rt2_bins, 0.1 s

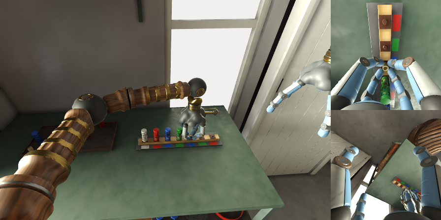R 628 -441 312, 0 0 -100, 0 100 0, 195, tips 0 -110 179, 109 0 179, 0 109 179, -109 0 179. L 719 -66 51, 0 -1 -100, -58 -81 1, 23, tips 0 20 178, 21 0 179, 0 -22 178, -21 0 179. Base. Camera 124 6 664, 79 8 -61, 10 -99 0

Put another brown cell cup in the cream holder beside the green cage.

0 128 128 128 128 128 128 0 128 128 128 128 128 128 128 128 128 128 128 128 128 128 128 128 128 128 219 128 128 128 128 128 128 128 128 128 128 128 128 128 128 128
